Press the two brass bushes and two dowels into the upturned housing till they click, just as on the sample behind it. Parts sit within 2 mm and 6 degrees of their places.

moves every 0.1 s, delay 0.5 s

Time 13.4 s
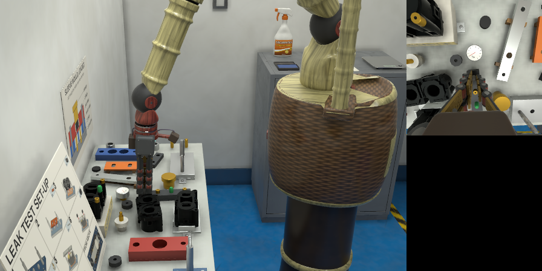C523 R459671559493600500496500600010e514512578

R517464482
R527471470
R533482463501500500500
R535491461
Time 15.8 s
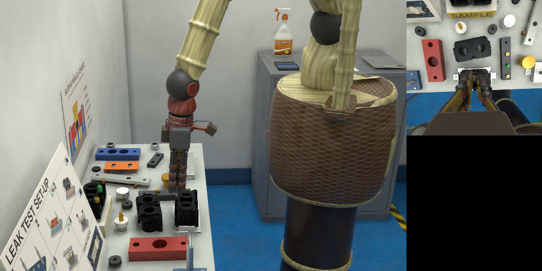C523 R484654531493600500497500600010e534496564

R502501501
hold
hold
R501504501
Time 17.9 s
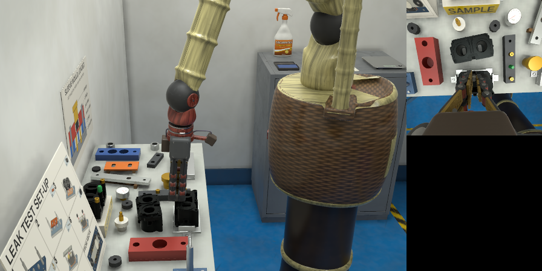C523 R484660531493600500497500600010e532501562

R501498501
R501499501
R502499501
R502498501
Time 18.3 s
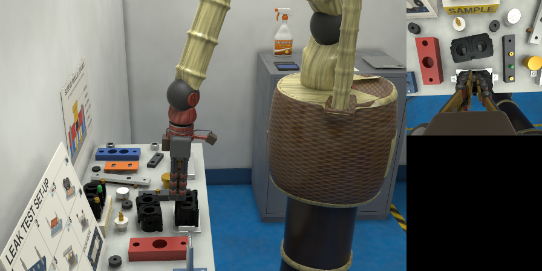C523 R484660531493600499497500600010e532500562

R502494500
R501487501
R500479504
R499474511
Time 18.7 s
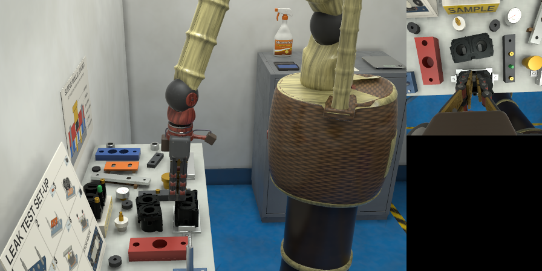C523 R484660531494600499497500600010e531500562

R496477525500500501500
R494485540
R492494549
R490502550
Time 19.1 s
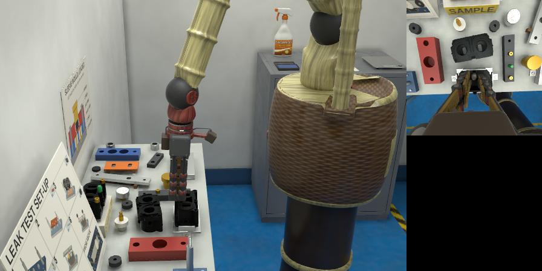C523 R484658531494600499497500600022e532499563

R492515542
R495525532
R498528518
R501526508
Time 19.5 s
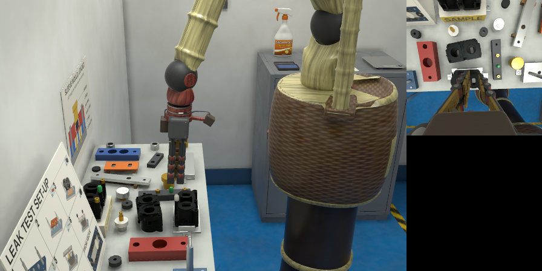C523 R483650541493600499496501600022e535492571

R502518502
R502510501
hold
R502500501
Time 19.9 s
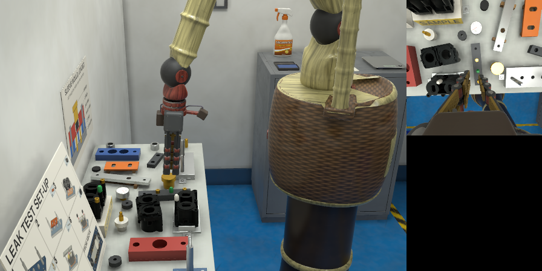C523 R479655559494600499497501600022e529494579

hold
hold
R501505500
R501511500
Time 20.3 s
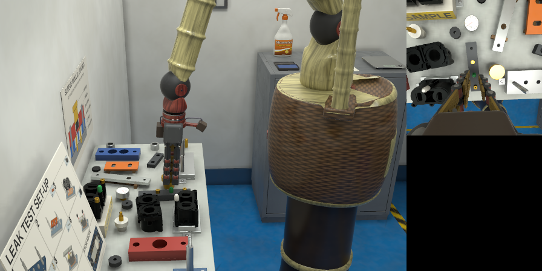C523 R478664561493600499497500600022e524500579

R501513500
R501510500
R502507501
R502504501
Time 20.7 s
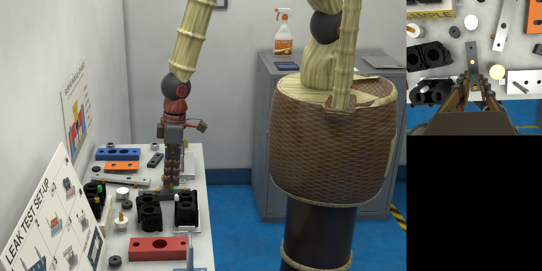C523 R479664561493600499497500600022e524501579

hold
hold
R501499501500501501478
hold
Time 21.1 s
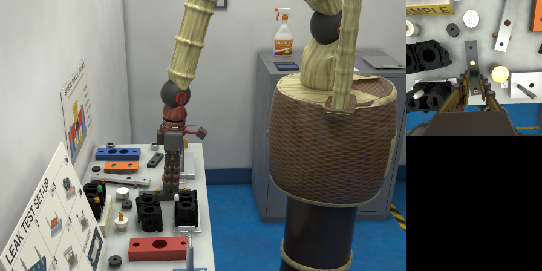C523 R478670561493600500497500600022e522505577

R501498500500500500500
hold
hold
R502499501
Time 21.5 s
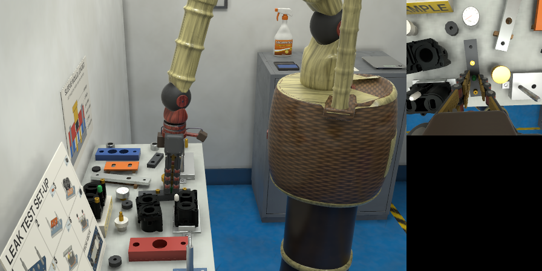C523 R479671561493600499497500600022e521506577

hold
hold
hold
hold
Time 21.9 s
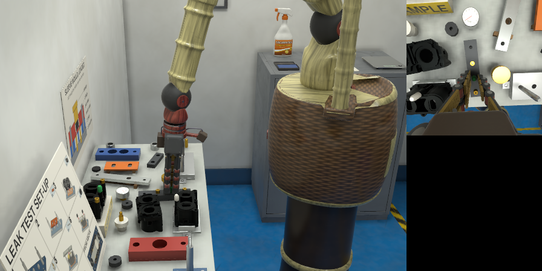C523 R478671561493600500497500600015e521506577

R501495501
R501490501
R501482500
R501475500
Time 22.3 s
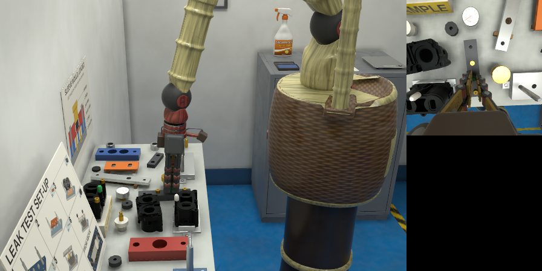C523 R479671561493600500497500600010e521506577

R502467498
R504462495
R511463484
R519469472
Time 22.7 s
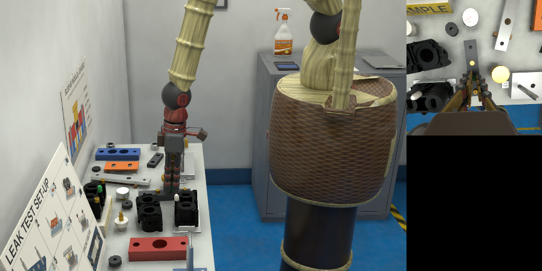C523 R479670561493600500497500600010e522505578

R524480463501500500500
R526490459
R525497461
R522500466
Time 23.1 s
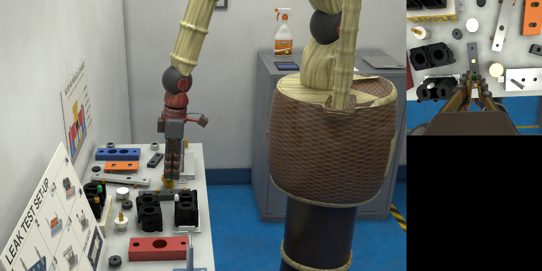C523 R479658560492600499497500600011e528496579

R518502474
R515502480
R510503487
R506503493
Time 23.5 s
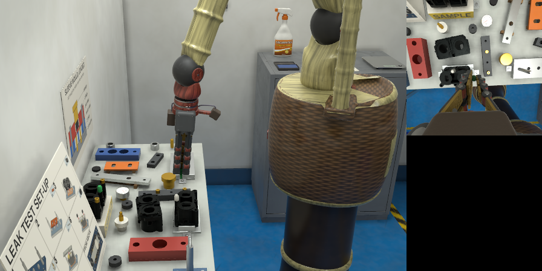C523 R488649546492600501497499600010e538489572

hold
hold
R501498500
hold
